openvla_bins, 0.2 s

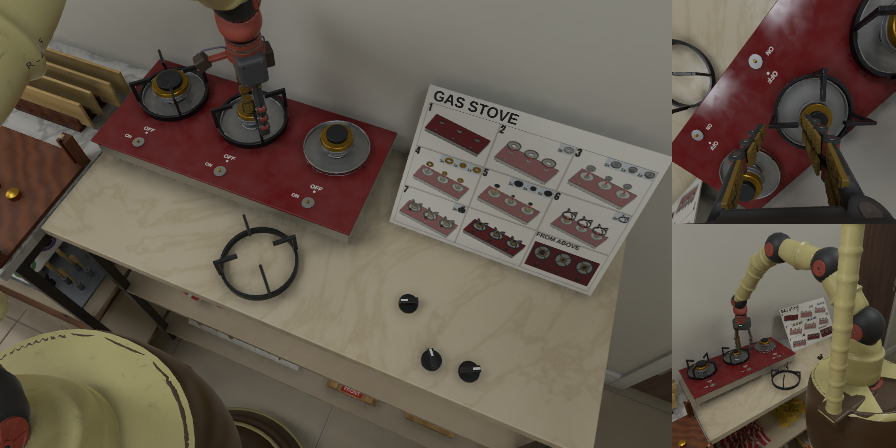R -159 -225 1037, 1 50 86, -37 -80 47, 59. Base. Camera 1790, -1 -50 -87

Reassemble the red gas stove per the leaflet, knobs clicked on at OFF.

128 124 120 128 128 128 114 128 128 128
